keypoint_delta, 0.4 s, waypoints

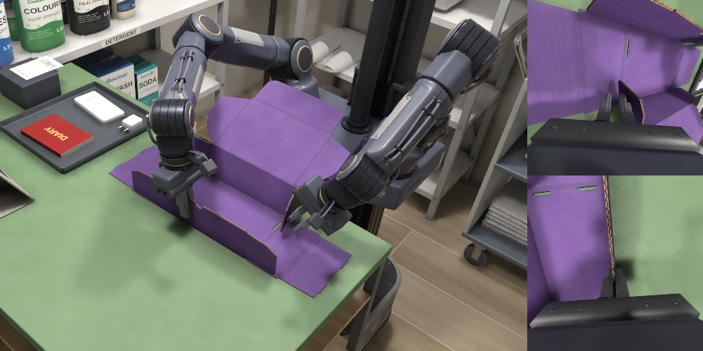R -93 840 910, 13 99 -6, -59 2 -81, 3. L 137 842 894, -44 84 32, -68 -54 50, 13. Base. Camera 881, 5 63 78, 100 -8 0

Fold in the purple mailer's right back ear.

R502506500497500498503500505 L427489544545537468558521458 B500500500
